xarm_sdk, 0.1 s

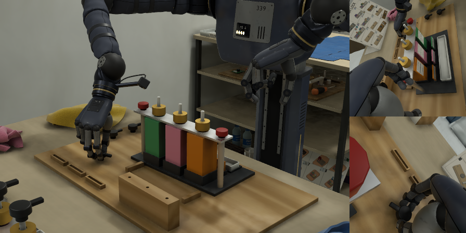R 620 -140 831, 0 0 -100, 96 27 0, 19, tips 15 28 124, 24 62 126, 7 62 125, -10 40 64, -21 40 58. L 500 260 1027, 0 0 -100, -34 94 0, 42, tips 15 -18 124, 24 -75 125, 6 -75 125, -10 -40 66, -21 -39 60. Base. Camera 1445 732 1371, -74 -57 -35, -61 79 0
right.set_servo_cartesian([620.4, -139.8, 831.0, 179.9, -0.1, 105.5])
right.set_gripper_position(168)
right.move_thumb(15.1, 28.2, 124.0)
right.move_index(24.1, 62.4, 125.7)
right.move_middle(6.6, 61.9, 125.2)
right.move_ring(-9.7, 40.4, 63.5)
right.move_little(-21.0, 39.7, 57.8)
left.set_servo_cartesian([500.3, 259.7, 1026.8, 179.9, -0.2, -160.2])
left.set_gripper_position(376)
left.move_thumb(15.1, -17.8, 124.2)
left.move_index(23.6, -75.2, 125.4)
left.move_middle(5.8, -75.3, 124.9)
left.move_ring(-10.0, -40.4, 65.8)
left.move_little(-21.5, -38.7, 59.9)
base.move(0.0, 0.0, 0.0)

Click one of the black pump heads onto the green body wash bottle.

right.set_servo_cartesian([620.5, -139.7, 831.5, 179.9, -0.1, 105.5])
right.set_gripper_position(32)
right.move_thumb(17.8, 56.2, 113.5)
right.move_index(21.8, 48.3, 120.7)
right.move_middle(5.4, 47.9, 119.2)
right.move_ring(-9.7, 40.4, 60.6)
right.move_little(-20.5, 40.0, 56.1)
left.set_servo_cartesian([500.2, 259.8, 1026.9, 179.9, -0.2, -160.2])
left.set_gripper_position(375)
left.move_thumb(15.0, -17.8, 124.2)
left.move_index(23.6, -75.5, 125.3)
left.move_middle(5.3, -75.6, 124.8)
left.move_ring(-10.0, -40.5, 65.8)
left.move_little(-21.1, -39.2, 59.6)
